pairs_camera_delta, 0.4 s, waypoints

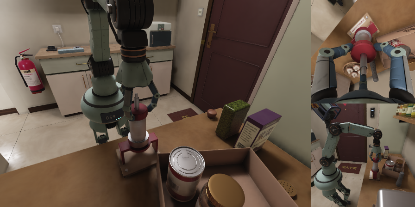R -56 17 433, -2 84 55, 70 40 -59, 56, tips 0 -35 146, 31 18 146, -32 19 146. Camera 474, 3 -84 -55

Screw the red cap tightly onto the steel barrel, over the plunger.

position x=+2 y=+2 z=+1 rotation rx=-1.4 ry=+43.0 rz=+28.0 grip=-14 thumb thumb_x=+0 thumb_y=+31 thumb_z=-14 index index_x=-38 index_y=-22 index_z=-22 middle middle_x=+38 middle_y=-23 middle_z=-21
